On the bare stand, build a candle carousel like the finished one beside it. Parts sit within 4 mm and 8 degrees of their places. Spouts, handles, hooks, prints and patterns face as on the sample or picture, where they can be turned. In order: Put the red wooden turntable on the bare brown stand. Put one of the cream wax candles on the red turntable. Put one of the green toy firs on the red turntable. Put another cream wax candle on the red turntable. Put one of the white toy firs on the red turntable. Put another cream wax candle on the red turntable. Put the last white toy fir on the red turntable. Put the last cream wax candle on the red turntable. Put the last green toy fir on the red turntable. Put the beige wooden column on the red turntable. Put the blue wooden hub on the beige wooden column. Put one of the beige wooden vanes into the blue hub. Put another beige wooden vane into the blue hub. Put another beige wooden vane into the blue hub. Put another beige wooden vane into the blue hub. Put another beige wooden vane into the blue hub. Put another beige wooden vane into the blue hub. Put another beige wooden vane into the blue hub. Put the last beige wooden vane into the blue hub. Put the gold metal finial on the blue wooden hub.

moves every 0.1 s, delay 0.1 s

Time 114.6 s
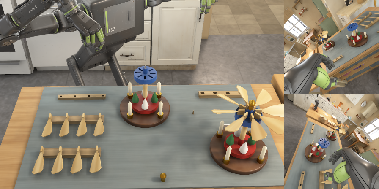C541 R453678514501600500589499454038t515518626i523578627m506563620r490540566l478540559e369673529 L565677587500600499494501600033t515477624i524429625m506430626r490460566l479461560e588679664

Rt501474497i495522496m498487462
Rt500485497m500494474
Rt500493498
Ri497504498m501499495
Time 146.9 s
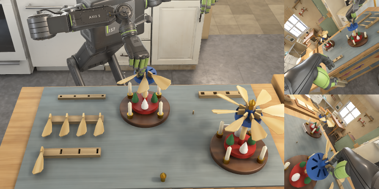C541 R497700502495598481554487417000t515539624i516554625m506545563r490543556l478542551e410660515 L565678587500600499494501600033t515477624i524429625m506430626r490460566l479461560e588679664

hold
R498503499
R498500499
R498499500
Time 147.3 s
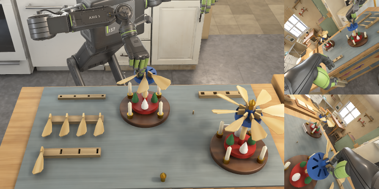C541 R497700502495598481554487417000t515540624i516554625m506545563r490543556l478542551e410659515 L566678587500600499494501600033t515477624i524429625m506430626r490460566l479461560e588679664

hold
hold
Rt504517493i503482492
Rt501506498i501494498
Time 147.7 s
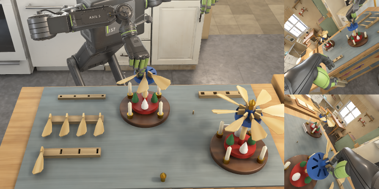C541 R497700502494598481554487417000t516539624i516554625m506545563r490543556l478542551e410659515 L566678587500600499494501600033t515477624i524429625m506430626r490460566l479461560e588679664

R499500500t500499500i498501500
Rt498496500i493503499
Rt500495500i498504499
Rt500494500i498506499m500499505r500498504l500499501
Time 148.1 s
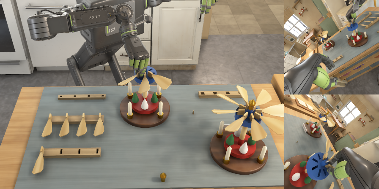C541 R497700502494598481554487417000t515537624i516557625m506545563r490543556l478542551e411659515 L566678587500600499494501600033t515477624i524429625m506430626r490460566l479461560e588679664

Rt500494500i499505500m500499504r500499504l501498505
Rt499494500m500499508r500498507l500499504
R499497501l500499503
R498486500m500501504r500500504l500500502
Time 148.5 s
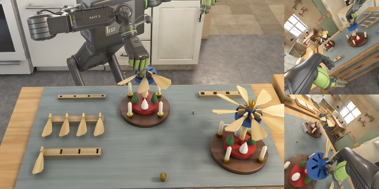C541 R497700502494598481554488417006t515531624i515562625m506543569r490541562l478540555e411659515 L565678587500600499494501600033t515477624i524429625m506430626r490460566l479461560e588679664

R496475498t500500501i500499500m500500502r500500502
R484475492500497500500t500502500m500500502r500500502l500500502
R470482485500495500500m500500502r500500502e466504504
R457492477501492500500t500502500m500500502l500500502e452514506
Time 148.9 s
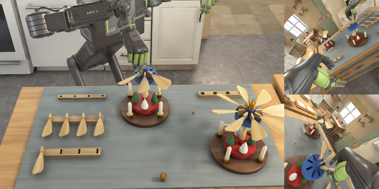C541 R492691499494598481556488418007t515531624i515562625m506543573r490540565l478540557e403659517 L566678587500600499494501600033t515477624i524429625m506430626r490460566l479461560e588679664

R451502472502489500500r500500501
R449511470502488501500l501500501
R451515469502486501500
R452517470502485501500l501499501
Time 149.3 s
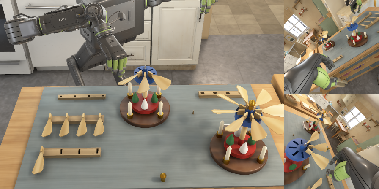C541 R471694487496599483569490428005t515532624i515561625m506543574r490540566l478540559e381671521 L565677587500600499494501600033t515477624i524429625m506430626r490460566l479461560e588679664

R453520470502484501500
R454523470502482502500
R455524471502481502500
R455525471502481501500e485512511
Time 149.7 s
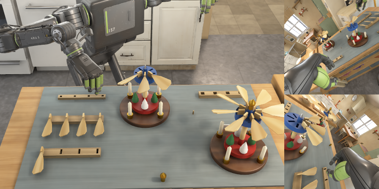C541 R451703473498599486585494448005t515532624i515561625m506543574r490540566l479539560e368682528 L565677587500600499494501600033t515477624i524429625m506430626r490460566l479461560e588679664

R456526471501481501500e491507507
R457527471501482502500
R457529472502482502500
R458530472502482502500
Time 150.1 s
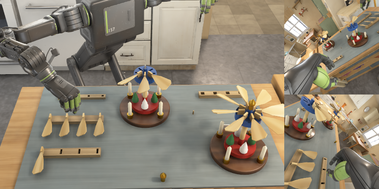C541 R431716461500599490596497472005t515532624i515561625m506543574r490540566l479539560e367685528 L565677587500600499494501600033t515477624i524429625m506430626r490460566l479461560e588679664

R458530473501483502500
R461531475500486502500
R465531478500489501500
R475529485500492501500
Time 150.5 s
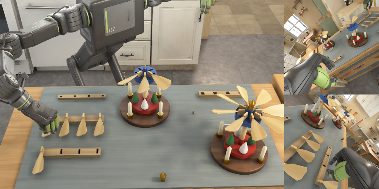C541 R414730449500600492600500495005t515532624i515561625m506543574r490540566l479539560e375687522 L565677587500600499494501600033t515477624i524429625m506430626r490460566l479461560e588679664

R487525493500495501500
R495514498
R498503500
hold
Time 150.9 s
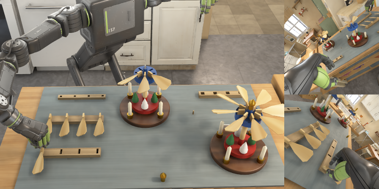C541 R408739446500600493600500502005t515532624i515561625m506543574r490540566l479539560e379690519 L565677587500600499494501600033t515477624i524429625m506430626r490460566l479461560e588679664

hold
hold
hold
R501498501
R502498501
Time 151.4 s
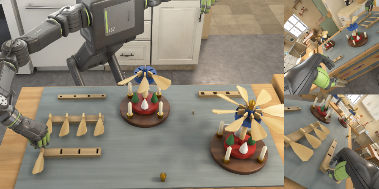C541 R408739446500600493600500502005t515532624i515561625m506543574r490540566l479539560e379690519 L565677587500600499494501600033t515477624i524429625m506430626r490460566l479461560e588679664

hold
hold
R500498502
hold
R499501501
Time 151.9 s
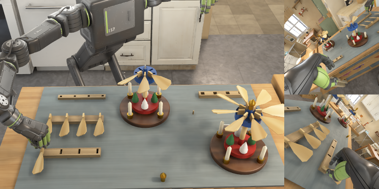C541 R409739446500600493600500502005t515532624i515561625m506543574r490540566l479539560e379690519 L565677587500600499494501600033t515477624i524429625m506430626r490460566l479461560e588679664

R499507501
R499511501
R499511501501500500500
R500508501
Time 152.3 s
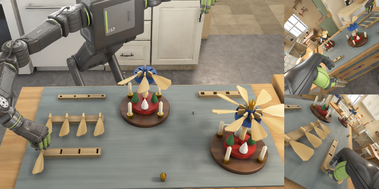C541 R408743446500600493600500502005t515532624i515561625m506543574r490540566l479539560e380691519 L565677587500600499494501600033t515477624i524429625m506430626r490460566l479461560e588679664

hold
hold
hold
Rt500505500i500496500
hold
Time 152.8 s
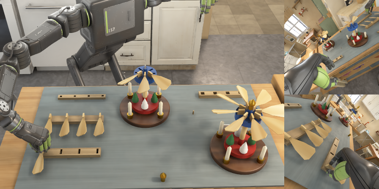C541 R408744446500600494600500502005t515532624i515561625m506543574r490540566l479539560e380692518 L565677587500600499494501600033t515477624i524429625m506430626r490460566l479461560e588679664

Rt500505500i500496500
Rt500505500i500496500
Rt500505500i500496500
Rt500502500i500498500
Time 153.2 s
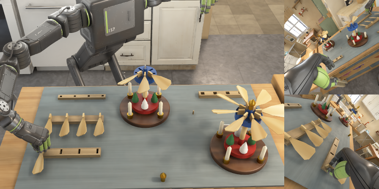C541 R408744446500600494600500502000t515538625i516557626m506543574r490540566l479539560e380692518 L565677587500600499494501600033t515477624i524429625m506430626r490460566l479461560e588679664

Rt501505498i501494498m500500499r500500499l500500499
Rt501511495i502489495m500500497r500500497l500500498
Rt502515494i503485494l501500497
Ri502487494m500500497r500500497
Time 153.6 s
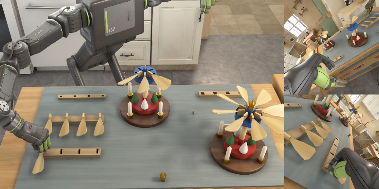C541 R408744446500600494600500502000t515539624i516555625m506543572r490540564l479539558e380692518 L565677587500600499494501600033t515477624i524429625m506430626r490460566l479461560e588679664

R500493502i502486495m500500497r500500497l501501497e499494501 Le500500499
R500480502m500500497r500500497
R505468505499502500500m500500497r500500497l500500498
R514462512499506500500m500500497r500500497l500500498
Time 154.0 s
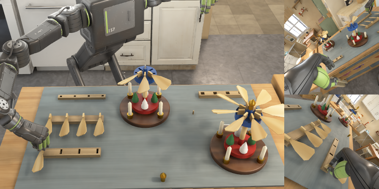C541 R409739446500600494600500501000t515539624i516555625m506544569r490540561l479540555e378688520 L565677587500600499494501600033t515477624i524429625m506430626r490460566l479461560e588679664

R523461519499510500500
R531462525499514500500m500500497r500501497l500501498
R537465529499517500500
R540467530499520500500
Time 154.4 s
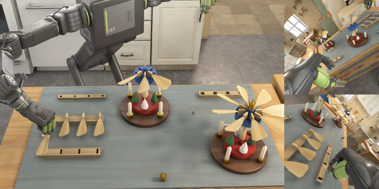C541 R419723454498600492599501484000t515539624i516555625m507544566r491541558l479540553e368686528 L565677587500600499494501600033t515477624i524429625m506430626r490460566l479461560e588679664

R541468530499522500500m500501498r499501499l500501499
R541469530499524500500
R541470530499526500500e504488498
R542471530498527500500r500501499l500501499e512482492
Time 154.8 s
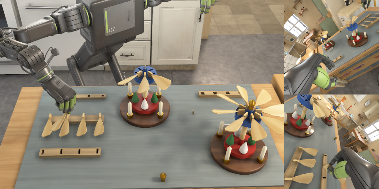C541 R437710467494599490588500452000t515539624i516555625m507545563r490542557l478541552e366683529 L565677587500600499494501600033t515477624i524429625m506430626r490460566l479461560e588679664

R542471530498528501500
R542473529498529500500
R542473529498530500500
R543475529498530500500e549460483
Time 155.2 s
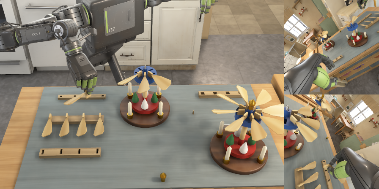C541 R455698479490599490560498420000t515539624i516555625m507545563r490542556l478542551e379672522 L565677587500600499494501600033t515477624i524429625m506430626r490460566l479461560e588679664

R544477530498530500500
R544478531498529500500
R544482531498527500500e567459500
R545486532498525501500e566451515
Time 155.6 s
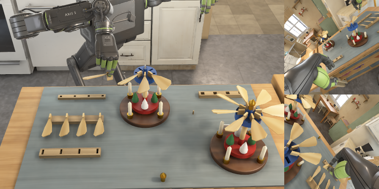C541 R475688492486599492520495402000t515539624i516555625m507545563r490542556l478542551e405654519 L565678587500600499494501600033t515477624i524429625m506430626r490460566l479461560e588679664

R543493531498522501500e563451526
R538501529498518500500e556461530
R528511522499514499500e543474526
R514518511500508499500e526488515
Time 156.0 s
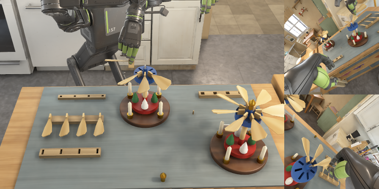C541 R493687505482598494490492401000t515539624i516555625m507545563r490542556l478542551e429637530 L566678587500600499494501600033t515477624i524429625m506430626r490460566l479461560e588679664

R503517503500504500500
R498510500
hold
hold
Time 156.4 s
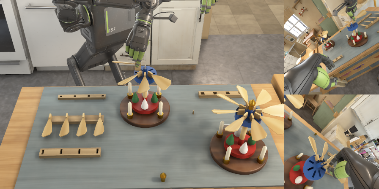C541 R495693507482598495484492402000t515539624i516555625m507545563r490542556l478542551e432636531 L565678587500600499494501600033t515477624i524429625m506430626r490460566l479461560e588679664

hold
hold
hold
hold
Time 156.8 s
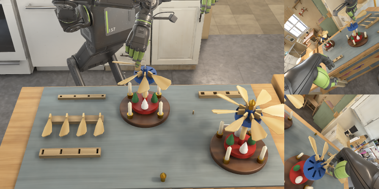C541 R496693507482598495484492402000t515539624i516555625m507545563r490542556l478542551e432636531 L566678587500600499494501600033t515477624i524429625m506430626r490460566l479461560e588679664

R497500500
hold
R498499500
hold
R498499500500500499500
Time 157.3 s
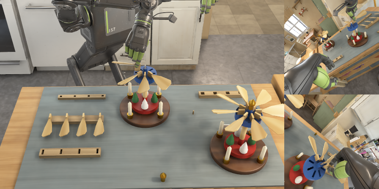C541 R495693507482598495484492402000t515539624i516555625m507545563r490542556l478542551e432636531 L566678587500600499494501600033t515477624i524429625m506430626r490460566l479461560e588679664

R498500501501497497500
R498501502502495495500
R497502501
R498503501501499498500
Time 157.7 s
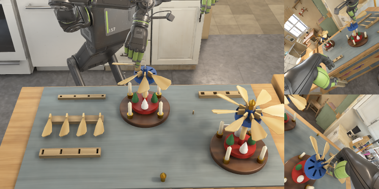C541 R495694507487599496488495401000t515539624i516555625m507545563r490542556l478542551e428637530 L565678587500600499494501600033t515477624i524429625m506430626r490460566l479461560e588679664

R499503501
R499503500
R498504500
R498505500
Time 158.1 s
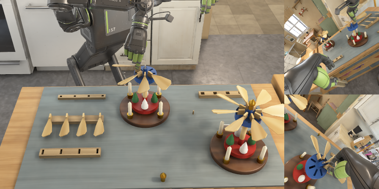C541 R495696507488599497488495401000t515539624i516555625m507545563r490542556l478542551e428638529 L566678587500600499494501600033t515477624i524429625m506430626r490460566l479461560e588679664

R498506500
R499508501
R499506501
R499503500
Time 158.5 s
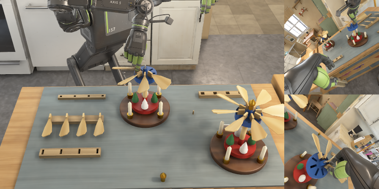C541 R495698507488599497488495401000t515539624i516555625m507545563r490542556l478542551e428639528 L566678587500600499494501600033t515477624i524429625m506430626r490460566l479461560e588679664

hold
hold
R499504500
R499507500t504520492i504480491r500501500
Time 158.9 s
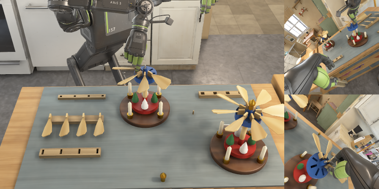C541 R495699507488599497488495401000t515539624i516555625m507545563r490542556l478542551e428639528 L566678587500600499494501600033t515477624i524429625m506430626r490460566l479461560e588679664

R498508500t504522491i504478490
R498508500t504523490i505478489
hold
Ri504478489
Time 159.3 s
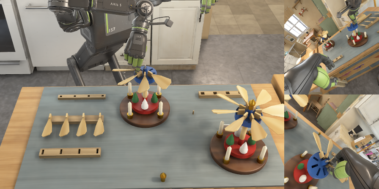C541 R495700507488599496488495401000t515540624i516554625m507545563r490543556l478542551e428640528 L566678587500600499494501600033t515477624i524429625m506430626r490460566l479461560e588679664

R499501500m500500499
R499498500
hold
hold
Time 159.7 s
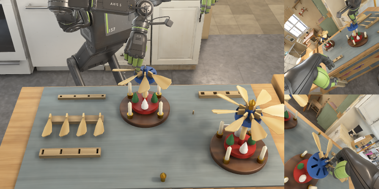C541 R495700507488599497488495401000t515540624i518555625m507545563r490543556l478542551e428640528 L566678587500600499494501600033t515477624i524429625m506430626r490460566l479461560e588679664

hold
R499497501500498500500
R498496500500495500500
R498497498500491500500e490498500
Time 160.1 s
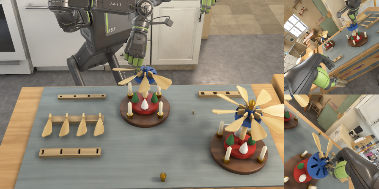C541 R495699507487599497492495400000t515540624i518555625m507545562r490543556l478542551e428640527 L566678587500600499494501600033t515477624i524429625m506430626r490460566l479461560e588679664

R498497497500486500500
R499498496499480499500
R499498495500476499500
R500498494500473500500
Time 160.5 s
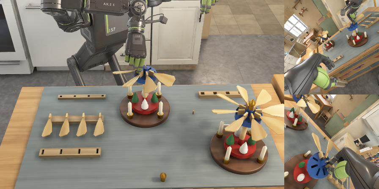C541 R495699505489599493520495402000t516540624i518555625m507545562r490543556l478542551e419642525 L566678587500600499494501600033t515477624i524429625m506430626r490460566l479461560e588679664

R501499494500470500500e473513492
R502499495500469499500e472515492
R503499495500468499500e474518492
R504499495500468499500e477519492
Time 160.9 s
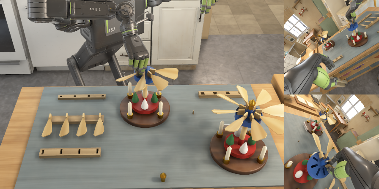C541 R497699502493599488562495421000t515540624i518555625m507545562r490543556l478542551e408648522 L565678587500600499494501600033t515477624i524429625m506430626r490460566l479461560e588679664

R505499496500468500500
R505499497500469500500
R505499498500470499500t505523490
R505498499500471499500
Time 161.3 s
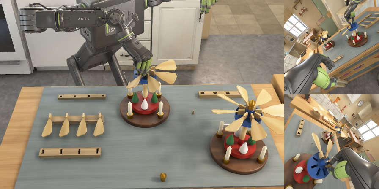C541 R500699500500599486591495458000t515540624i518555625m507545562r490543556l478542551e401657518 L565678587500600499494501600033t515477624i524429625m506430626r490460566l479461560e588679664

R505498499500473500500
R505498500499477500500e502510495
R504499501499480499500e503508496
R502500501500488500500
